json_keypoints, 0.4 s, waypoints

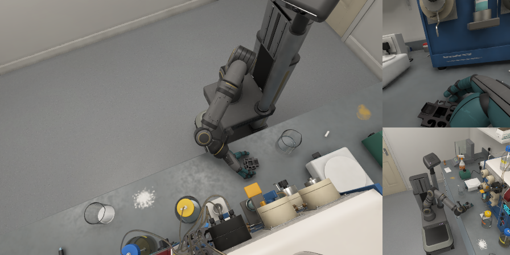R 193 432 879, -80 17 -57, 21 98 0, 67, tips 13 -1 105, 18 79 106, 3 79 106. Camera 420 582 1719, -8 -41 -91, -93 36 -8
{"arm": {"points": [289.0, 411.3, 947.7, 183.7, 389.7, 878.8, 202.2, 474.7, 878.8], "thumb": [12.6, -0.6, 104.8], "index": [17.7, 78.9, 105.5], "middle": [3.1, 79.1, 105.6]}}

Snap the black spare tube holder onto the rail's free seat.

{"arm": {"points": [288.4, 410.7, 948.2, 184.4, 394.7, 879.3, 200.4, 468.3, 879.3], "thumb": [12.7, 4.7, 104.9], "index": [17.7, 71.9, 105.5], "middle": [3.2, 71.0, 105.6]}}
